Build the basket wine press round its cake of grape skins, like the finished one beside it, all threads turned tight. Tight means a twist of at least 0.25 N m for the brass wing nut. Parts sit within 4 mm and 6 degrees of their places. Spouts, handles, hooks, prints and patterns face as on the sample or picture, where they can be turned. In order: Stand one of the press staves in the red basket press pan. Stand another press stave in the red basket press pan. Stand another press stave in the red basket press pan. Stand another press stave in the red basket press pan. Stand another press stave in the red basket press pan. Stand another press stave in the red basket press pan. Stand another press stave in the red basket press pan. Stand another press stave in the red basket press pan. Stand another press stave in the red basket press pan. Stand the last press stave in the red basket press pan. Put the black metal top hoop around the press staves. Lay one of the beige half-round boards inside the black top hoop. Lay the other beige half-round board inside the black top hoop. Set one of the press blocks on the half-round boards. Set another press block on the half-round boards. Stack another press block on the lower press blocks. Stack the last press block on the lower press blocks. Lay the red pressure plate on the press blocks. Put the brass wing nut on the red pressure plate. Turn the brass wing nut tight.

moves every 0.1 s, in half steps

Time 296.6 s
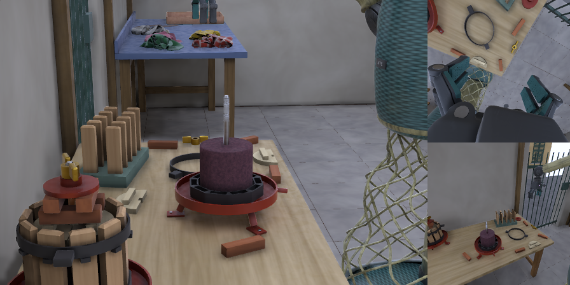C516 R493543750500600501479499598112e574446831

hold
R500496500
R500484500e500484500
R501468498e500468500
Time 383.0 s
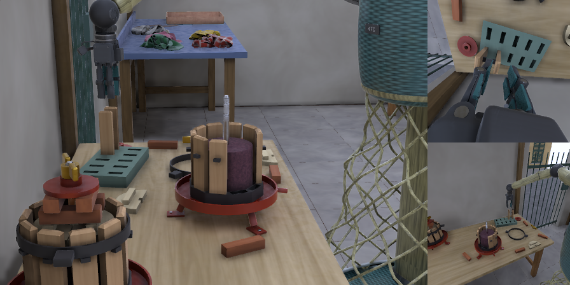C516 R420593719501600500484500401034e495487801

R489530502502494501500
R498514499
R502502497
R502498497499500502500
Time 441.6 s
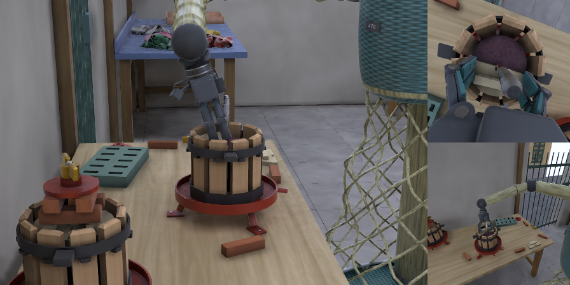C516 R504596622530595502506500400093e493514738

R501466498
R502440501e499472509
R502420501e499464512
R502406504e500452510
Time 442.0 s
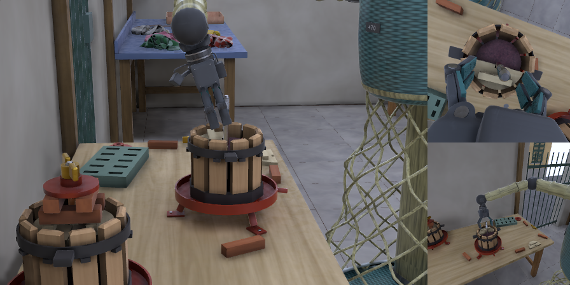C516 R505585622530596502506500400093e493508740

R503398507e501448513
R508406516500500500503e499452522
R512422528e498458530
R514444539
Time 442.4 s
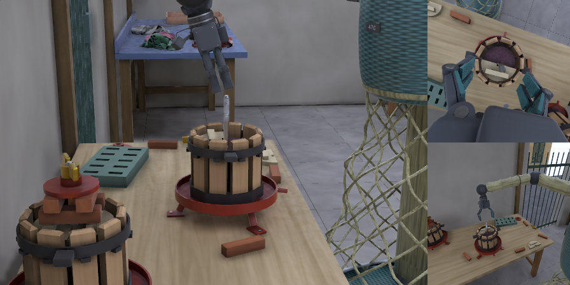C516 R506565625529596501506500400096e493497745

R519466550
R524488560
R528510568e491504569
R530532580501498498503e490518574
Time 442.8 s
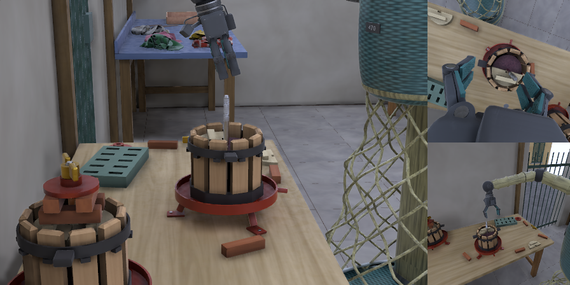C516 R511562638529596501506499400096e491494758

R533552592e491522582
R536564599501500498500e494526589
R539570601e497530591
R541570602501500498504e501534593
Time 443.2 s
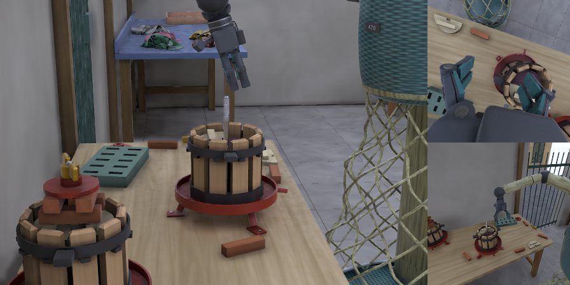C516 R518575659529596501506499400099e490499777

R538570602
R538572602
R539572601e512532584
R541570602501500498500e516538589
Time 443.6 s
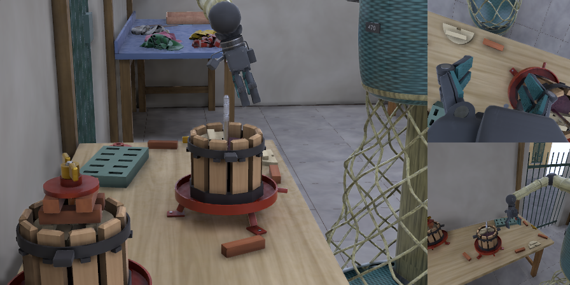C516 R527590681530595502507500400103e491506796

R538570602e520534590
R538572602e524534588
R539570601e527534587
R539570601e532534586
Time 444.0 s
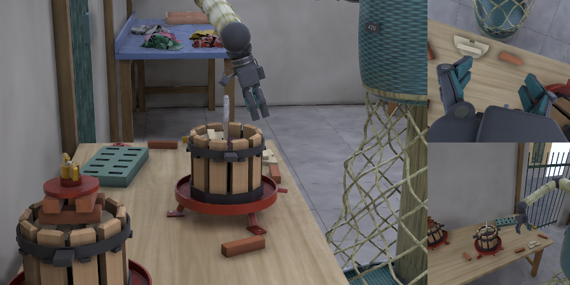C516 R535606704530595501506499400103e497514816

R538572600
R537574597
R533572589e538532571
R528566571e533532555
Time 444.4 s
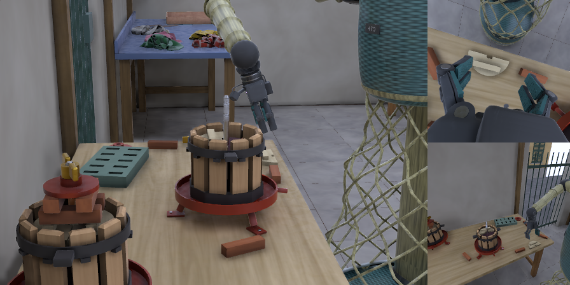C516 R543622725530595501506499400103e505521834

R518552544e520524531
R509532521
R503512507
R500502500
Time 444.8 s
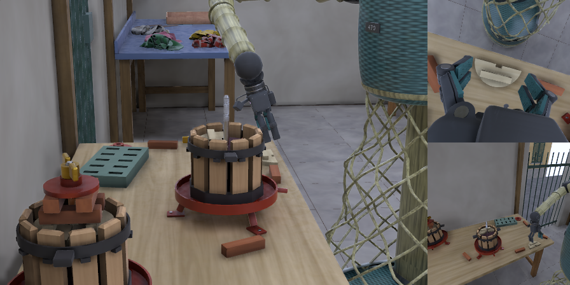C516 R545629731531595501506499400103e508524838

hold
hold
R502518497501498498500
R503536495
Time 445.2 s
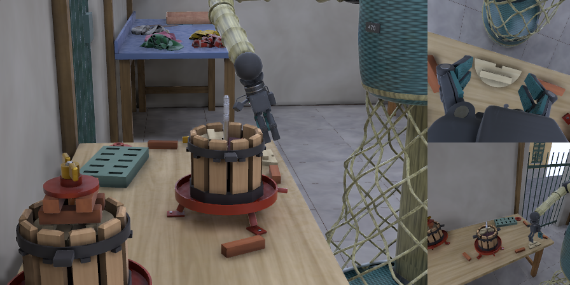C516 R545631731531595502507500400103e507525837

R503546495
R502544497e495524487
R500538500e497520493
R500528500e499516494
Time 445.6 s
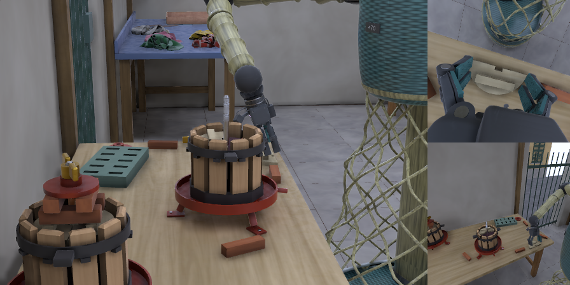C516 R546640730531595502507500400103e506529833

R500516500
hold
hold
R501498498499500502460
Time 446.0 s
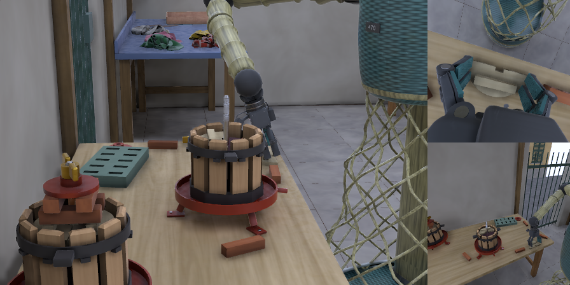C516 R545642730531595502507500400103e506530833

R501500498500500500460
R501500498500500500460
R500500500500500500490
R500500500500500500490
R500500500500500500490
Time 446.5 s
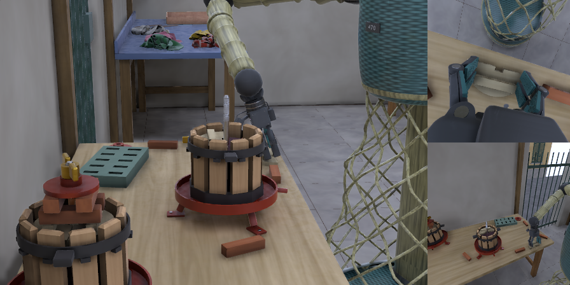C516 R545642730531595502507500400087e506530833

hold
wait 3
R501478498
R501454496500504500500
R501434481500516500500e505476511
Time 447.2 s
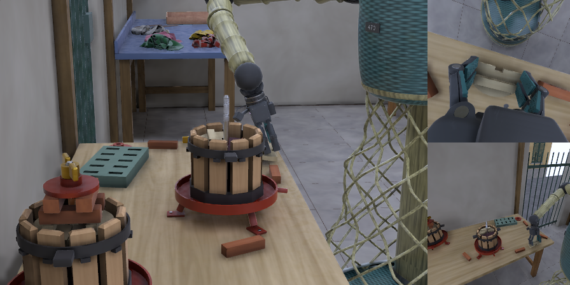C516 R545636730531595501504499400087e506528834

R503428465500530500500e503480510
R500426441500546500500e494480491
R502428421500556500500e484484477
R502434411500562500500e479490463
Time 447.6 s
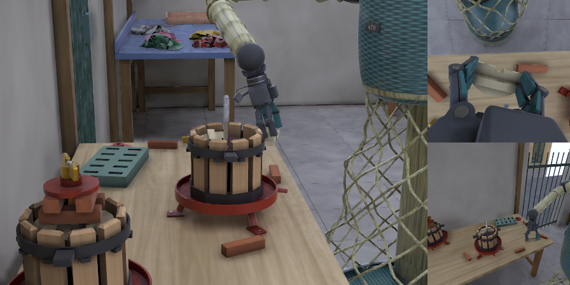C516 R546620716529595491469500405087e505523833

R503444409498566499500e479496456
R502450411498570499500e478496455
R499454414498572499500e478498451
R497458414498572499500e477498445
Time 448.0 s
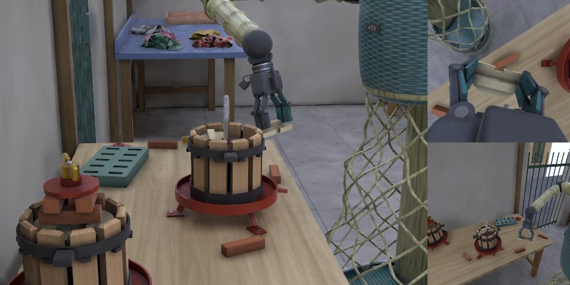C516 R546609697521595477425500433087e500522822

R495458416497572500500e478500438
R494458418499574502500e476504434
R490458420500574500500e476508430
R486460422500572500500e478506421
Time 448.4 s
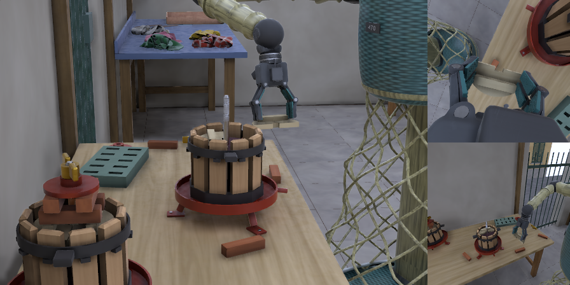C516 R544600679506595470402500482087e494523808

R484460422499572502500e478502416
R479458422499574502500e480498410
R475458424498574499500e485496406
R474460426500574500500e487492400
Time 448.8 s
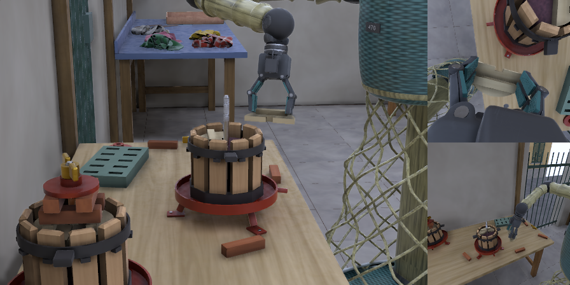C516 R539592663489595471407501536087e490523789

R470458425499574502500e490486400
R465456424499572502500e495484399
R461456424500570500500e500484400
R458456421500570500500e503486402
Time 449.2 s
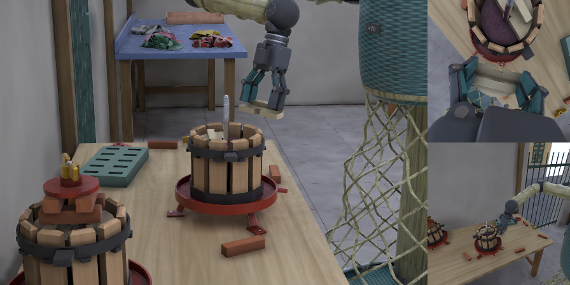C516 R531583646476595481439500579087e489520767

R456456420499568502500e507484403
R453462418499562502500e512482403
R454474416499556502500e515488405
R460490428500544500500e515498423
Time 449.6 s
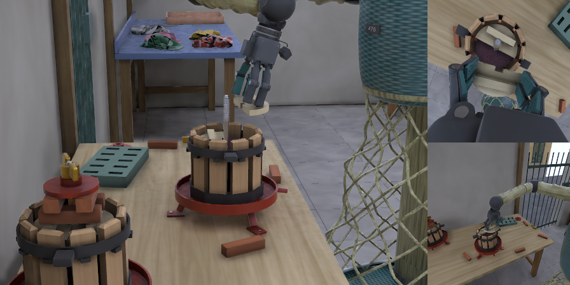C516 R521576628470595494479500598087e491517746

R467510445499532502500e513510443
R482530470499520502500e509516467
R494538488499512502500e504522488
R497524498
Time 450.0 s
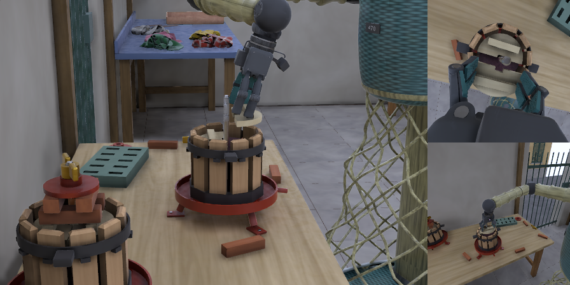C516 R518581622469595498494500600087e493520737

R500510500
hold
hold
R489508502501500498500
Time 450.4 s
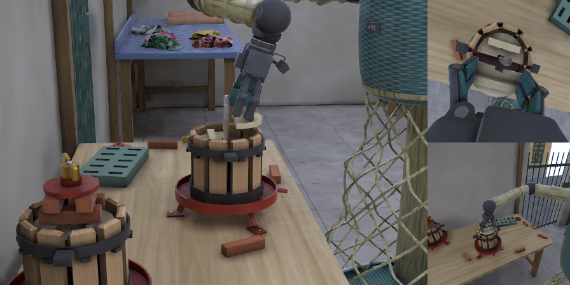C516 R518582622469595498493500600087e493520737

R479516502
R480524503500500497500
R486530502e499520509
R494534501e502526501
